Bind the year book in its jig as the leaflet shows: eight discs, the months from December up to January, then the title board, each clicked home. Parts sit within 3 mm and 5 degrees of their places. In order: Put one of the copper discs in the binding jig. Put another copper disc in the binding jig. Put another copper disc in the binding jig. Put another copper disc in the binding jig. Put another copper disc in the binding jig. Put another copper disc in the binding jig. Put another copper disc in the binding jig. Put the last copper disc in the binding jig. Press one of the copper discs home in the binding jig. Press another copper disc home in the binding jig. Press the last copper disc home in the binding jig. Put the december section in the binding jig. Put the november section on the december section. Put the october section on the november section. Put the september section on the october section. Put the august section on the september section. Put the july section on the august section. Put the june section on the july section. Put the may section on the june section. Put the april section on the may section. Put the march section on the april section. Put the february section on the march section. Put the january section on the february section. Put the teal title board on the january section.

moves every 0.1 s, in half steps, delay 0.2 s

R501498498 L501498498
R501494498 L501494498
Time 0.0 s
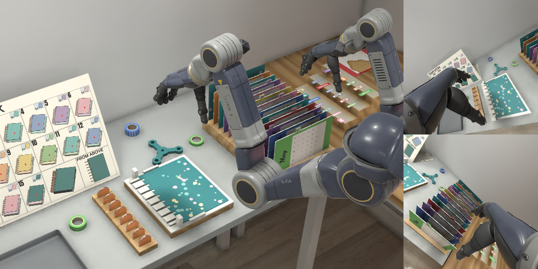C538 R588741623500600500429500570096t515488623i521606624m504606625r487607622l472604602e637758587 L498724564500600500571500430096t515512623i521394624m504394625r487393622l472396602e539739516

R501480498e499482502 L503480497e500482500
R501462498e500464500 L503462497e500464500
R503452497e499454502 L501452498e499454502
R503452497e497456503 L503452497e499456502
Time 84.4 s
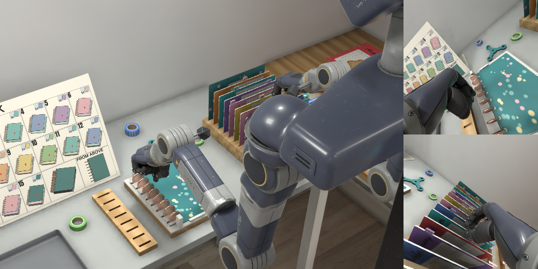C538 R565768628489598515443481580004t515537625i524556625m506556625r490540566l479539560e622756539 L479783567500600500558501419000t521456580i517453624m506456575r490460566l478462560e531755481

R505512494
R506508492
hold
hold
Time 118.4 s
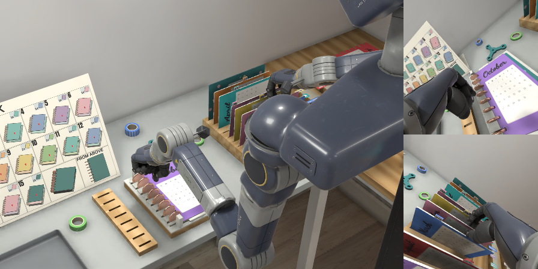C538 R563772640489598515443481580003t515538624i524556625m506556625r490541566l479539560e657701595 L479783566500600499558499419000t521456580i518453624m506456575r490460566l478462560e531755481

R499488502488500493500t501505498i499498499m500499499e480450522
R497474503480500486500t502512495i498495498m500496497r500500498l500500498e458414536
R495454503481500485500t503520491i497492496m499492495r500500497
R496440499484500487500i498491496m499491495l501500497
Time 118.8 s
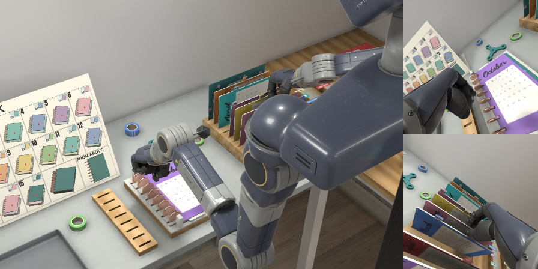C538 R563771640493599509442488581000t515540625i524553626m506554626r490541566l479539560e653691599 L479782566500600500558499419000t521456580i518453624m506456575r490460566l478462560e531755481

R495416496t502519492i498490496r500500497
R495396491r500500497l501500498e501426496
R496388489l500500498e502424491
R492390488498502499500r500500497l500500498e505450491
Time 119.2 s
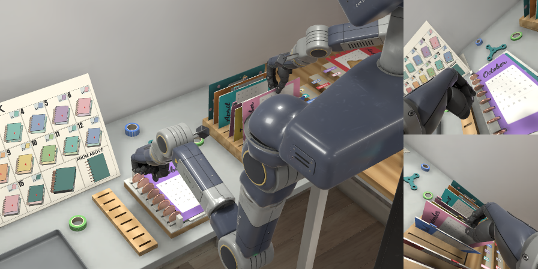C538 R562755640500600501442499581000t515542624i524553625m506553625r490541562l479539556e650674601 L479783566500600499558499419000t521456580i518453624m506456575r490460566l478462560e531755481

R483404483494506498500e496484499
R473422473488512496500r500501497l500501498e477504509
R458454460481524492500
R448484447473536489500
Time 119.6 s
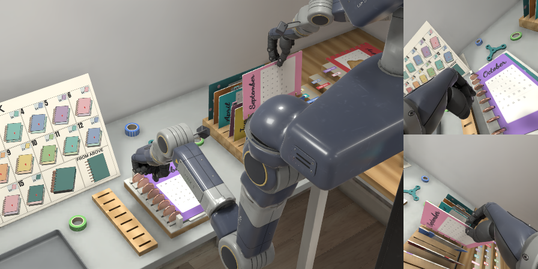C538 R559733637501600498445502583000t515542624i524553625m506553625r490540559l479539554e649668600 L479783566500600499558499419000t521456580i518453624m506456575r490460566l478462560e531755481

R441498442470542486500r499501498l500501498
R441506439469542488500e397496512
R444514439469542490500
R447522441469540493500
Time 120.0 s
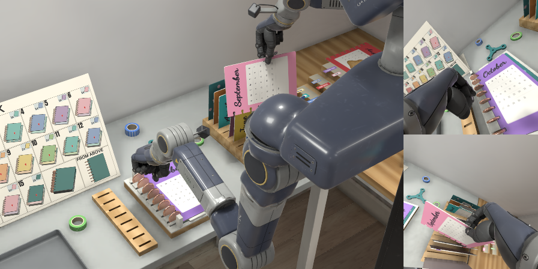C538 R547729625505597476470525592000t515542624i524553625m506553625r490542557l479541552e629666604 L479783566500600499558499419000t521456580i518453624m506456575r490460566l478462560e531755481

R450534441467540499500
R451542442467542502500e446538500
R453546444466542503500e453540498
R455550445468540505500
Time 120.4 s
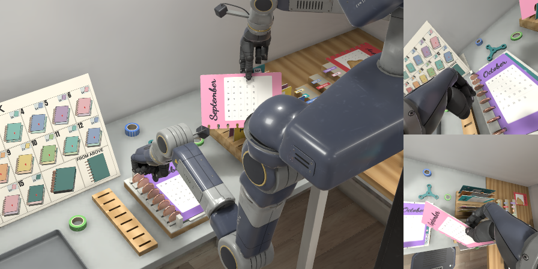C538 R535735611496588452501548588000t515542624i524553625m506553625r490542556l478541551e614673605 L479783566500600500558499419000t521456580i518453624m506456575r490460566l478462560e531755481

R459556446468540505500
R462558448468542508500
R468560453470542514500
R473564457472540519500e518564497
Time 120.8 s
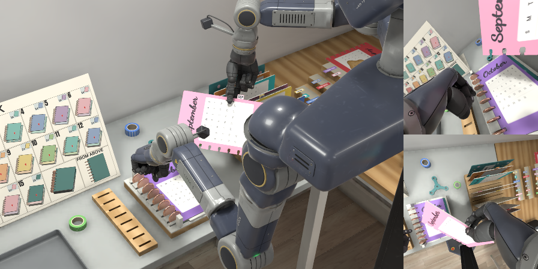C538 R524747598476573436524569568000t515542624i524553625m506553625r490542556l478541551e608685604 L478783566500600500558499419000t521456580i518453624m506456575r490460566l478462560e531756481

R478568461474540520500
R481570464475542521500
R481570464475542521500
R482568465476538519500
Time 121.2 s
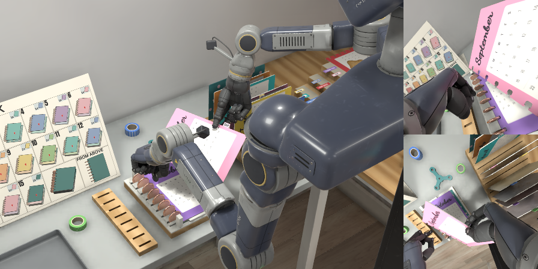C538 R516761589446553435532585542000t515542624i524553625m506553625r490542556l478541551e614701603 L479783566500600499558499419000t521456580i518453624m506456575r490460566l478462560e531755481

R489564476483528515500e518558478
R494552488492516509500
R498528496
R500508497500502500500
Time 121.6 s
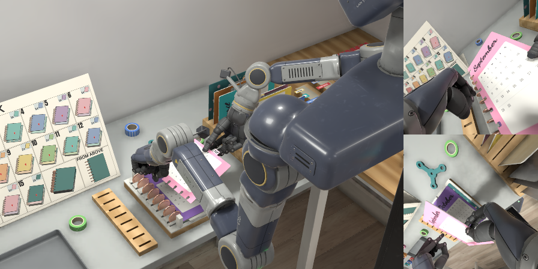C538 R512775584425535444528594521000t515542624i524553625m506553625r490542556l478541551e618714598 L479783566500600500558499419000t521456580i518453624m506456575r490460566l478462560e531755481

hold
hold
R501516496502502501500
R499532494503506503500
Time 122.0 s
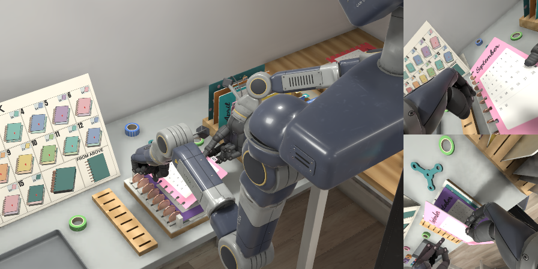C538 R511778584423534446528594520000t515541624i524553625m506553625r490542556l478541551e618715598 L479783566500600499558499419000t521456580i518453624m506456575r490460566l478462560e531755481

R501530496
R504520501502502501500t501518493r500501500
R503508503
R500502503
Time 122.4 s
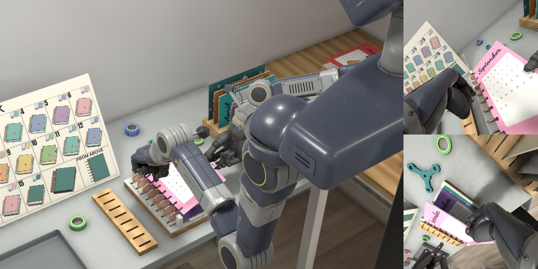C538 R511784583422534448528594520000t515541624i524553625m506553625r490542556l478541551e619719596 L479783566500600499558499419000t521456580i518453624m506456575r490460566l478462560e531755481

R499500502
R499500502
R499500502
R499500502
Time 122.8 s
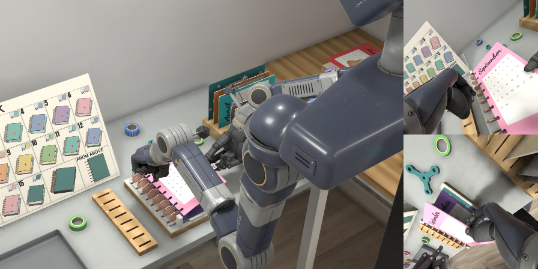C538 R511785584422534448527594520000t514541624i524553625m506553625r490543556l478541551e618719596 L479783566500600500558499419000t521456580i518453624m506456575r490460566l478462560e531755481

R501502498
R504504493 L503500500
R502514491501500498500 L511506506
R499524494503500497500 L520512511502500501500
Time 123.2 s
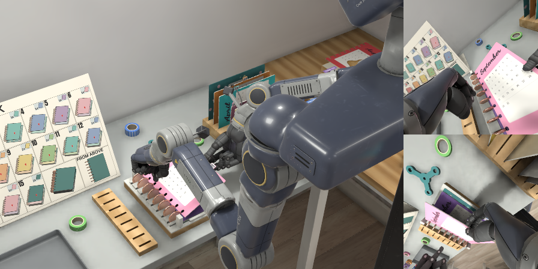C538 R511785584422534448527594520000t514541624i524553625m506553625r490543556l478541551e618719595 L479783566500600500558499419000t521456580i518453624m506456575r490460566l478462560e531755481

R501528498503500497500 L524518515
R504528501503500497500e487504497 L526520516
R506528499503500497500 L524518515
R504526501503500497500 L521514512
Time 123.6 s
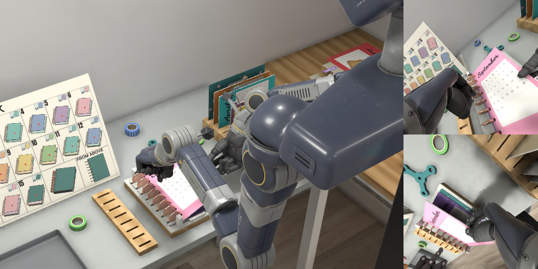C538 R511791584422536449529593522000t514541624i524553625m506553625r490543556l478541551e616721594 L483786569500600500558500419000t521456580i518453624m506456575r490460566l478462560e532755480

R501516498503500497500 L512508507
L504502501
hold
hold
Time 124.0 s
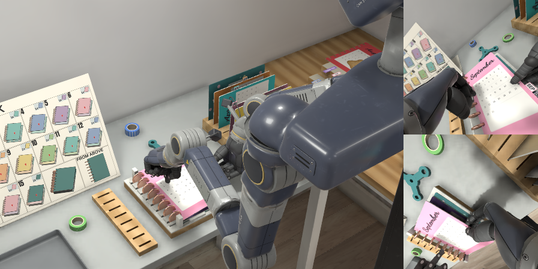C538 R512796584423539449531592523000t514541624i524553625m506553625r490543556l478541551e614722593 L486789572500600500558500419000t521456580i518453624m506456575r490460566l478462560e532755480

Rt502514495i498492497m500494497 L503522500
Rt501505498i499497499m500498499 L503542500
R501500498t500499500i500501500m500501500 L503536500
R503500500t500498500i500502500m500502500 L501522498
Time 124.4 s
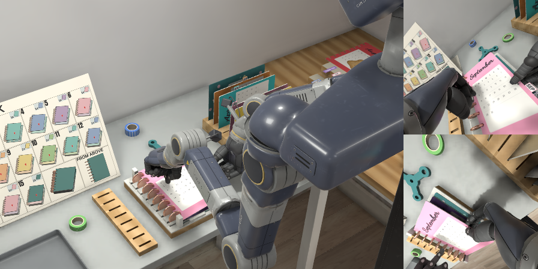C538 R512796584423539449532592523000t514541624i524553626m506554625r490543556l478541551e614722593 L487792572500600500558500419000t521456580i518453624m506456575r490460566l478462560e533756480

R506498502m500502500 L501512498
R510498503t500499500 L501508496
R518498510 L500506497i499498501
R523492516500496500500 L500508497i499497501
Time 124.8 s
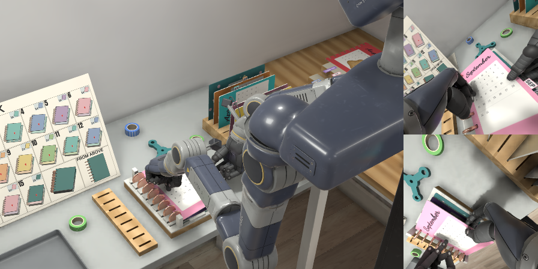C538 R512796585423539449532592523002t514539624i524556626m506556625r490543556l478541551e615722594 L487797572500600500558500419000t521456580i518454624m506456575r490460566l478462560e533756479

R520462519505482494500 L501510496
R516428515511466486500t500499500r500498502l500499502e482438532 L503510497i499496501
R516414515517456483500r500498506l500498505e471422536
R519416518521454481500r500500505l500499504e472424528 L501508496498502499500
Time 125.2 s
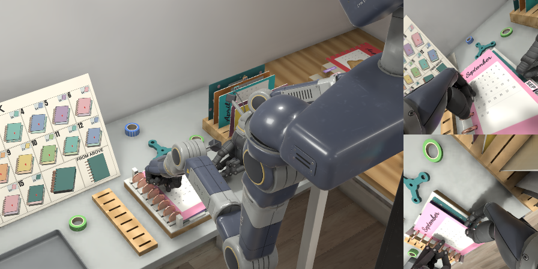C538 R517790588430543444532590529002t514539624i524556626m506556625r490542556l478541551e616715597 L486797572500600501558501419000t521456580i518454624m506456575r490460566l478462560e533756479

R524420522527454483500i500501500r500500503e475422524 L503496497
R528424523533452485500t501499500r500500502l501500502 L501480496
R532426521535452485500r500500502 L500460497
R535428521535452485500r500500503 L497450495i500498501
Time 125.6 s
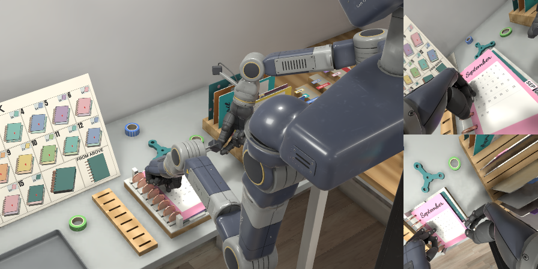C538 R523773593459563434529578556003t514538624i524556626m506556625r490541561l478540556e612698603 L487797572500600500558500418000t521456580i517454624m506456575r490460566l478462560e533756479

R538438523534452487500l500500502 L490450490
R543450527536454488500r500500502e508436506 L481454485
R553464533538456498500l500500502e536444506 L468466476
R562478538541456507500r500499501e567458506 L463480470
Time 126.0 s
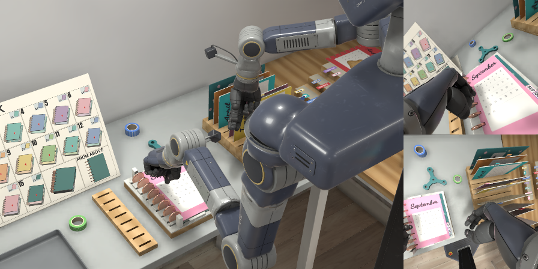C538 R532759599490583445511556582004t515537624i524557626m506556625r490541564l478539558e613683605 L485787571500600500558500418000t521456580i518452625m506456575r490460566l478462560e532756481

R571492540542456511500r500499501e586468503 L476490478
R575502541541456513500e593474496
R576504543540458512500
R576506543540458512500
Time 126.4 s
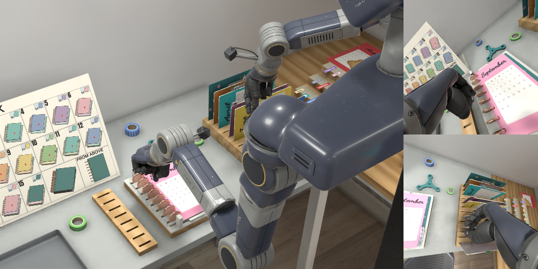C538 R547756609500596473478527594004t515537624i524557626m506556625r490540566l478539559e631674605 L479783566500600500558500418000t521456580i517452625m506456575r490460566l478462560e531755481

R574510542540458512500e604504474 L500498500
R569516536537462512500e599518467
R549528525523476506500e566530476
R527538514e529534490
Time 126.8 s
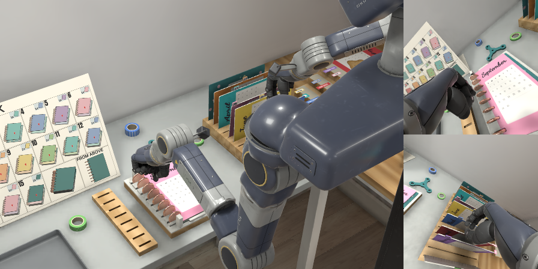C538 R563758620496600502448496585004t515537624i524557626m506556625r490540566l478539559e654675599 L479783566500600500558500418000t521456580i517452625m506456575r490460566l478462560e531756481

R511526506e510522498
R502508501e500508500
Re496500502
hold
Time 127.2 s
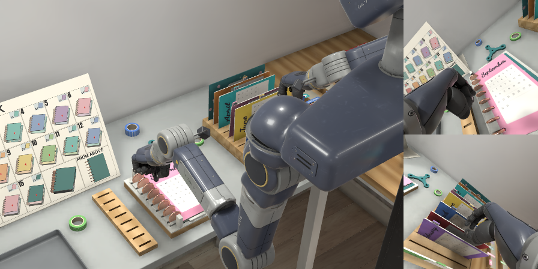C538 R569764623494599508442490581004t515537624i524557626m506556625r490540566l478539559e658680598 L479783567500600500558500418000t521456580i517452625m506456575r490460566l478462560e531756481

hold
hold
R501512498
R500522497
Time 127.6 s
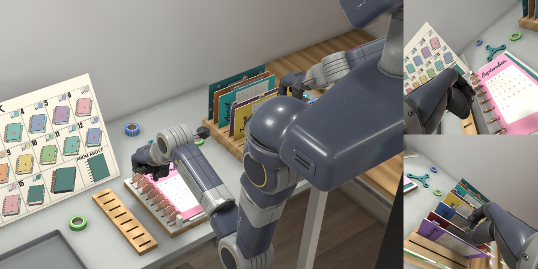C538 R569764623494599508442490581004t515537624i524557626m506556625r490540566l478539559e658679598 L479783566500600500558500418000t521456580i517452625m506456575r490460566l478462560e531756481

R501524496
R501520496
R501516498
R501512498
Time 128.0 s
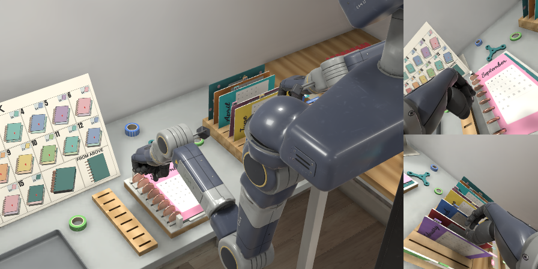C538 R569769623494599508442490581004t515537624i524557626m506556625r490540566l478539559e658685598 L479783567500600500558500418000t521456580i517452625m506456575r490460566l478462560e531756481

R500510497e496506502
R500510497e493506502
Re497508500
hold
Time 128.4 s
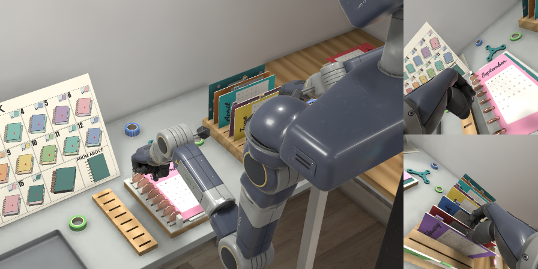C538 R569772623494599508442490581004t515537624i524557626m506556625r490540566l478539559e657687598 L479783567500600500558500418000t521456580i517452625m506456575r490460566l478462560e531755481

hold
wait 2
Rt500503500i500495500m500496500
Rt500504500i500494500m500495500
Rt500504500m500495500
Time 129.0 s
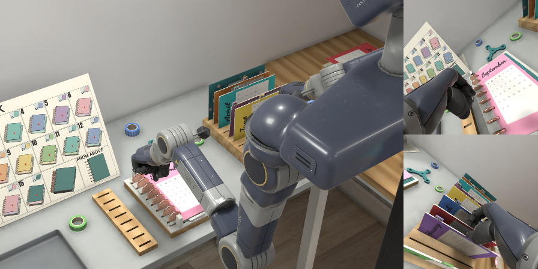C538 R569772623494599508442490581004t515537624i524557626m506556625r490540566l478539559e658687598 L479783566500600500558500418000t521456580i517452625m506456575r490460566l478462560e531755481

Rt500503499i499497499m500499499
R501500496t501511496i498495497m500496497r500500498l501500498
Rt502518492i497492496m500493495r500500497
Rt502520492i497490496m499492496r500500497l501500497
